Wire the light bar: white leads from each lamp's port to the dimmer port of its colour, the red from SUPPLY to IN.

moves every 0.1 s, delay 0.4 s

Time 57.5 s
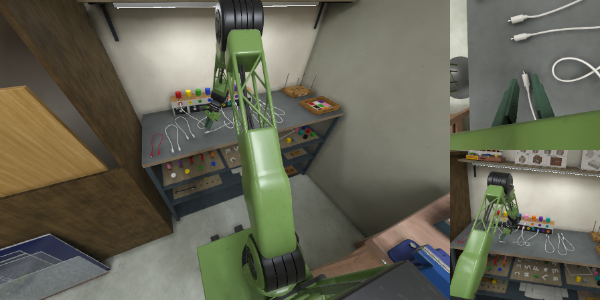C545 R463659453462589476446500584024e505516393

R500514499500501500500
R500517499
R500515499500501500476
R500511500
R500506500
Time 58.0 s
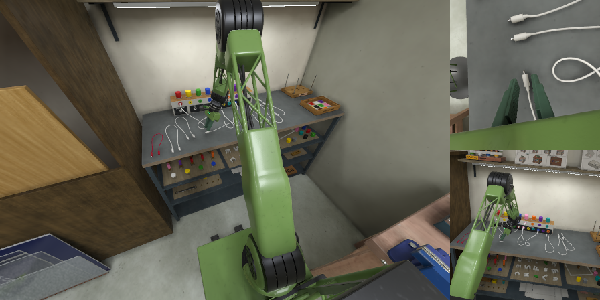C545 R463660453462589476446500584024e505517394

hold
hold
R500488501502500500500
R500474506504502500500
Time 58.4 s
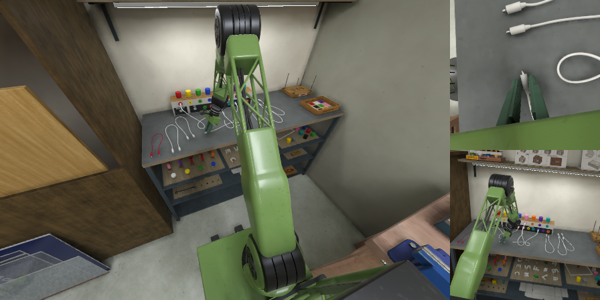C545 R463666453461589476447500585012e504520397

R501467519504510497500
R503471532503520493500
R503480533501526491500
R502487530500528491500
